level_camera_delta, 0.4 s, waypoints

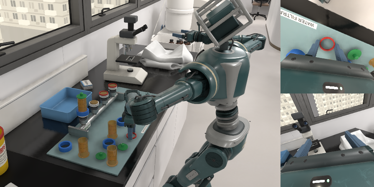R 273 467 1845, -81 1 58, 58 -1 81, 110. L -19 788 1119, 1 100 1, -22 1 -98, 50. Base. Camera 1662, 1 45 89, 100 -3 0

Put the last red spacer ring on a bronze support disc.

R500500500 L500495500500501501498 B500500500
